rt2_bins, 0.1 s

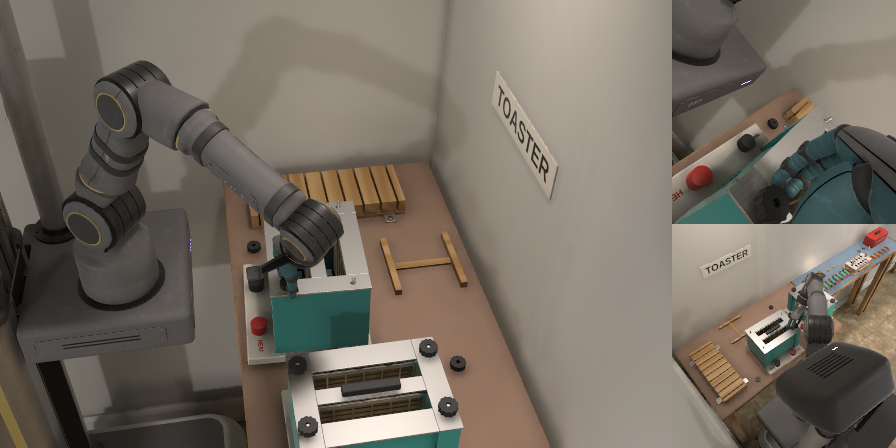R 333 -182 170, 0 0 -100, -11 99 0, 33, tips 12 17 104, 17 62 105, 3 63 105. Base. Camera 256 -1022 1009, 13 75 -65, 99 -17 0

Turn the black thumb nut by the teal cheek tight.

0 128 128 128 128 128 125 156 128 130 128 128 127 128 128 127 128 128 128 128
